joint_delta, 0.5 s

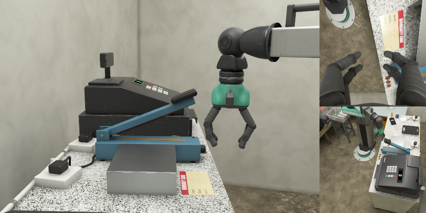R joints -60 44 95 0 -90 -30, 363 533 99, 1 0 -100, 0 100 0, 52, tips 18 -34 146, 18 34 147, -18 34 147, -18 -34 147. Torso joints 935. Camera -371 545 333, 95 22 -20, 23 -97 1

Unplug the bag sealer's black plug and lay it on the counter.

R412539537504501587500t500500500i500500500m500500500r500500500
